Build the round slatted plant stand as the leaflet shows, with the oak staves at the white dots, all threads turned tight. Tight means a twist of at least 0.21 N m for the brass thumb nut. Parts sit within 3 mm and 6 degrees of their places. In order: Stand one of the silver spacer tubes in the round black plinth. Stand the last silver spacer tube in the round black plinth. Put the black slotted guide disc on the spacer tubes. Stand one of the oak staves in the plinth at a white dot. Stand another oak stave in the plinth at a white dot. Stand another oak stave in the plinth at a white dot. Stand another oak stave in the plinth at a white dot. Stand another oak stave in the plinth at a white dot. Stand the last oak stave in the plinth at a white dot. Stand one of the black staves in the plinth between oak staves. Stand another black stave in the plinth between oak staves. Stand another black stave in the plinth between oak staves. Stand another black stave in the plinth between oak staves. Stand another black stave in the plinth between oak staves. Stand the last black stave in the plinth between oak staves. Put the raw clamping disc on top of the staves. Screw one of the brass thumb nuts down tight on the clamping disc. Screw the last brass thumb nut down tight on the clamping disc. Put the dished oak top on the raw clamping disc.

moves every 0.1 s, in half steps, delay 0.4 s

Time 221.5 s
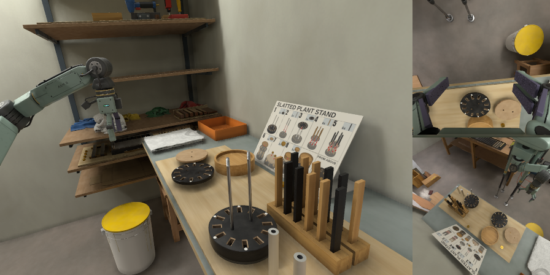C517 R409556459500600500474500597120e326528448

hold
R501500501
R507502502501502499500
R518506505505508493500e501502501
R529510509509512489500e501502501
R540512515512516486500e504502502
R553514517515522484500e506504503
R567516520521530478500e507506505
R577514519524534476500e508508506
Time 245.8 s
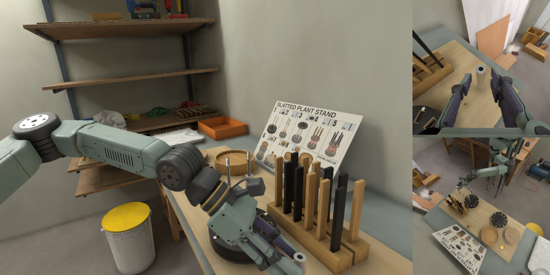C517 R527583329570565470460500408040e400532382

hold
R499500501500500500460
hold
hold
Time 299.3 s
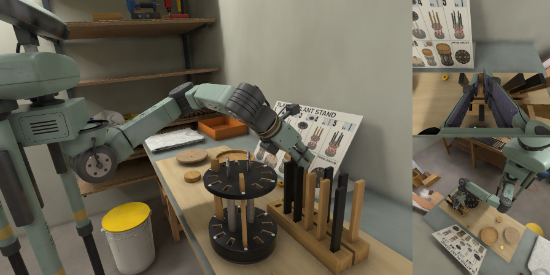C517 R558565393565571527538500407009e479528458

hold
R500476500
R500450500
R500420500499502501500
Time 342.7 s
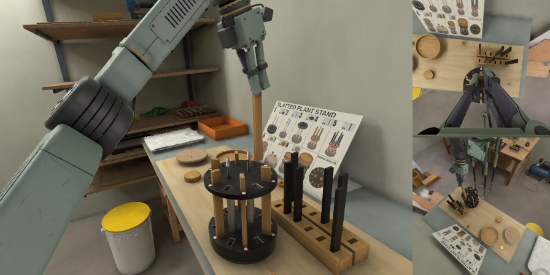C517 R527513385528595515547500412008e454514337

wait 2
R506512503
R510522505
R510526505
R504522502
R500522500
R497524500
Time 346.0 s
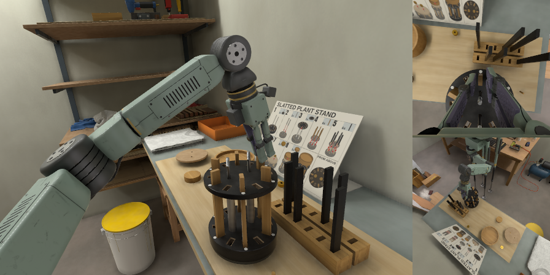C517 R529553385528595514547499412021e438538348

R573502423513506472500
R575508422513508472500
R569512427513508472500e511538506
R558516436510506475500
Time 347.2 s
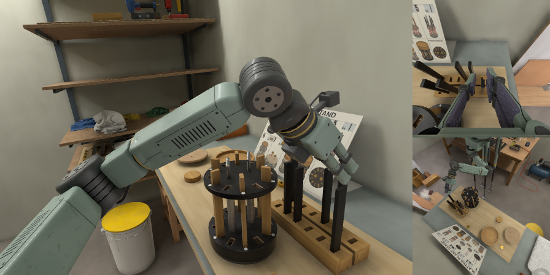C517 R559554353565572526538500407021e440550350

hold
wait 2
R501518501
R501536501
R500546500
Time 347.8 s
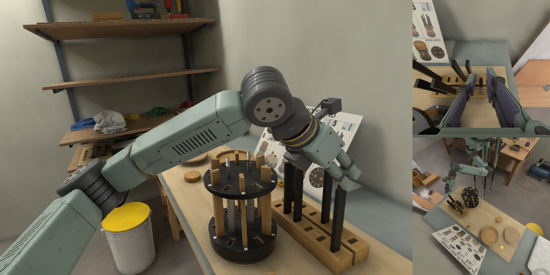C517 R560556352565571526537500407021e440552350

R500542500
R500526500
hold
hold
R500498500500500500479
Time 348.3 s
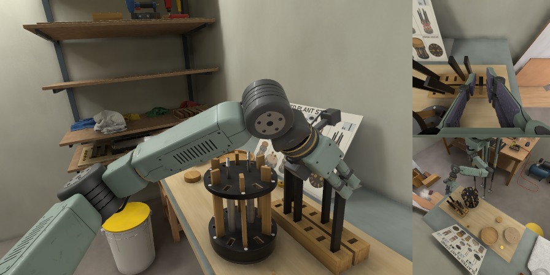C517 R560562352565571526537500407021e439555350

hold
R500500500
hold
hold
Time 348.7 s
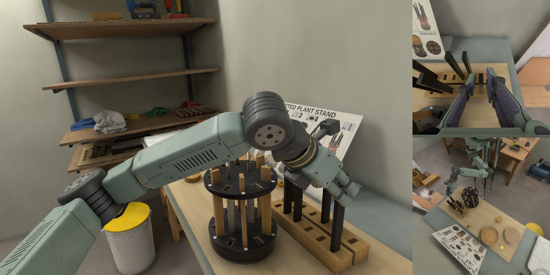C517 R560565352565571526537500407021e438557350

hold
hold
hold
hold
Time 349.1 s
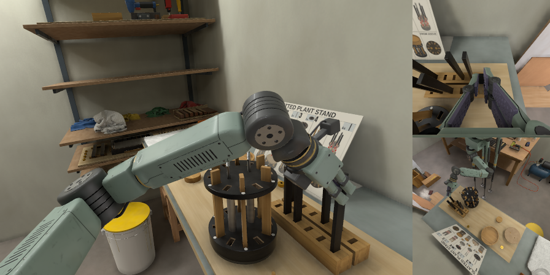C517 R560565352565571526537500407009e438557350

hold
R500478500
R500450500
R500418500
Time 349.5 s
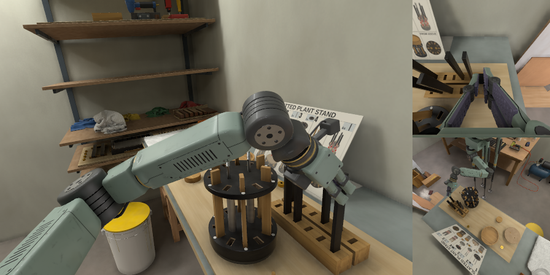C517 R560565352565571526537500407008e438557350

R499400499500498500500
R499390499501490499500
R499384501501482499500
R495390513500480500500
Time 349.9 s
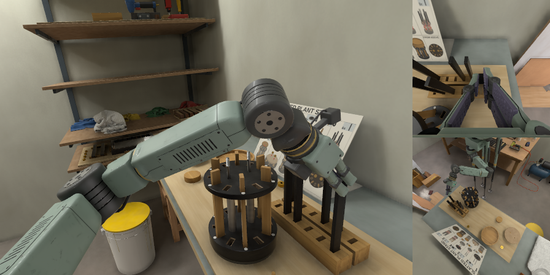C517 R560558353565571526537500407008e439554350

R490396528500480500500
R485400543501480499500
R479402551501480499500
R465404556501480499500
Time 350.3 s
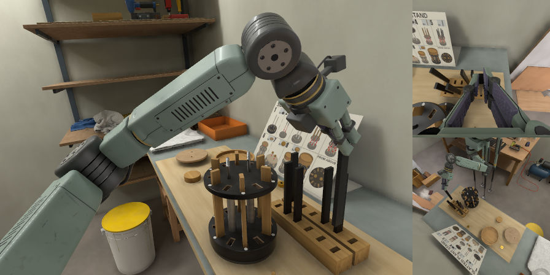C517 R560536353563571532545500411008e443540348

R449416554500478500500
R424436550500476500500
R407458541501478499500e449484495
R392478533501478499500e431502501
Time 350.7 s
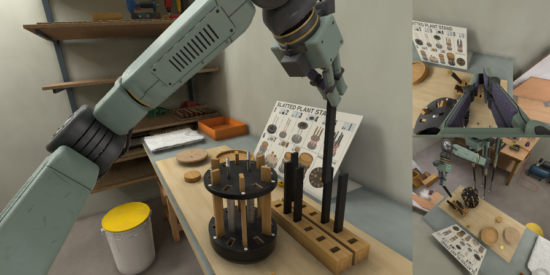C517 R556515362558571540557500418008e447526344

R384496524500480500500
R385512507499480501500
R386524490500478503500
R400534470500478503500
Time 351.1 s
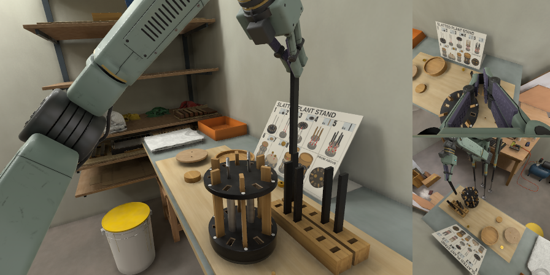C517 R540502371552570549569500428008e441518341

R419540458499482501500
R443538458499486501500
R462532464497490503500
R484518479
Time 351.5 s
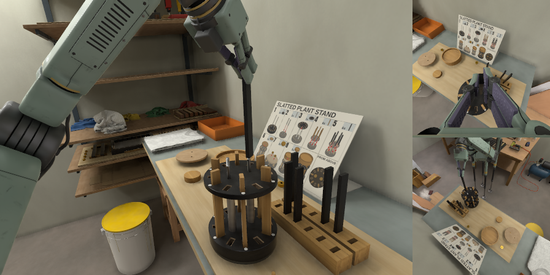C517 R516505372544570557579500439008e423521340

R496508493499498501500
hold
hold
hold
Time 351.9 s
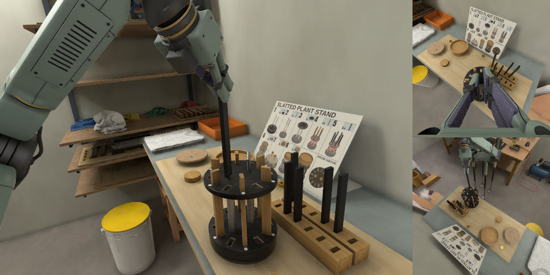C517 R505512364538570560584500446008e411524339

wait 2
R497510497500502500500
R496520496499504499500e482510498
R497524497e478504493
R499522499e478498490
R499522499
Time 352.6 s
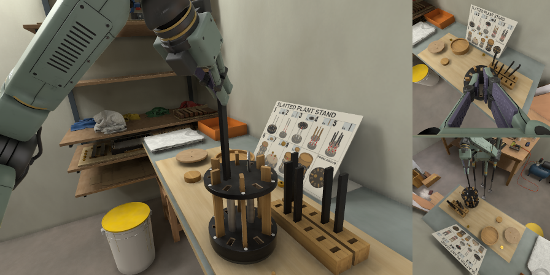C517 R505512364538571560585500447008e411524339

R500526500
R500536500
R500548500
R500562500
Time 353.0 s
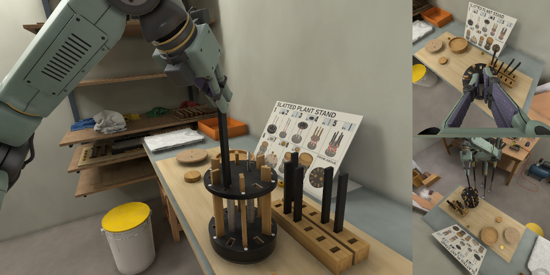C517 R504516363539571559584499446008e407525338

R500570500
R500572500
R500574500
R500574500
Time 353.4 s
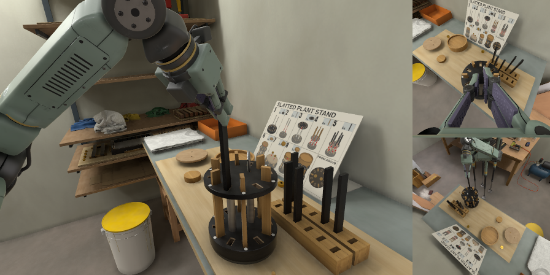C517 R504524363539571559584499446008e405529338

R500574500
R500566500
R500560500
R500546500
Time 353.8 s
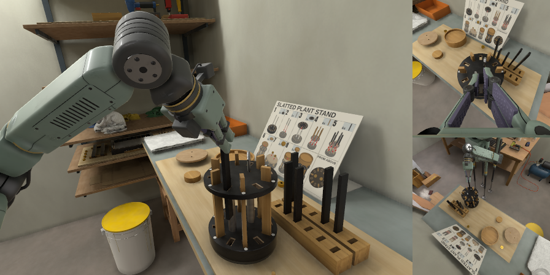C517 R504539363539570559584499446008e401538339

R500536500500500500510
R500522500500500500508
hold
hold
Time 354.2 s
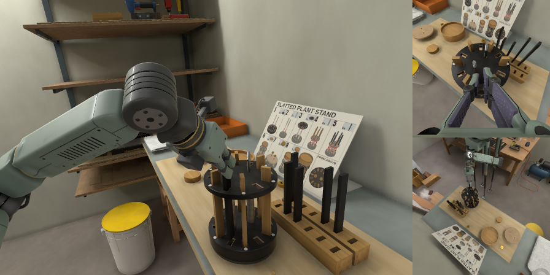C517 R504553363539571559584499445008e398545339

hold
hold
R501480499
R501460499499500501505
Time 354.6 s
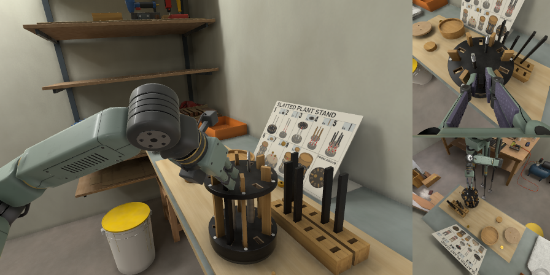C517 R504558363539570559584499446016e397548339

R507452502497502503500
R517456506497506503500
R540466515493514507500
R561472523488522511500
R577480528484528515500
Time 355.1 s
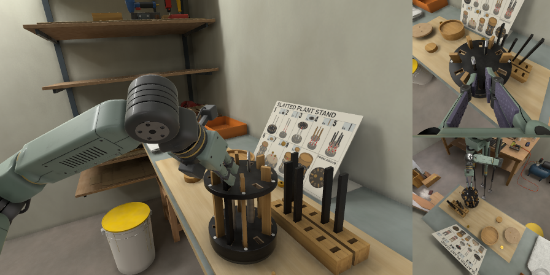C517 R504554363539571559584499445017e398546340

R582486528484530515500
R567492523487524512500
R550496517492518510500
R542500516494516508500
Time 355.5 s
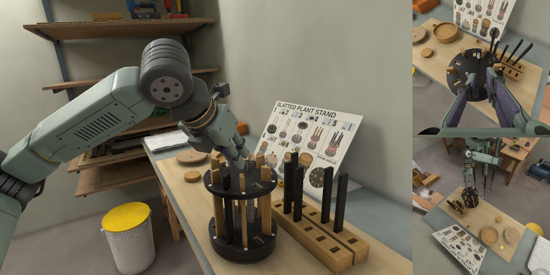C517 R512546366540576551578500438021e407540342

R549506518492518510500
R565518524491524514500
R579530528489530518500
R581540529488532519500
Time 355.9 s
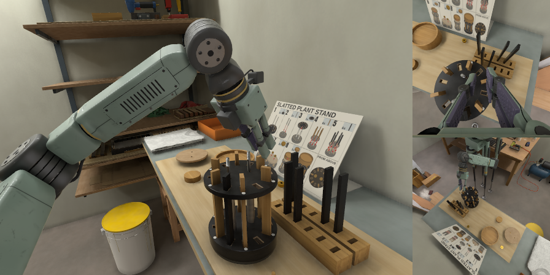C517 R526544370540584536566500425021e422536346

R575548526489530521500
R552546518494522514500
R526538508498512507500
R507522505
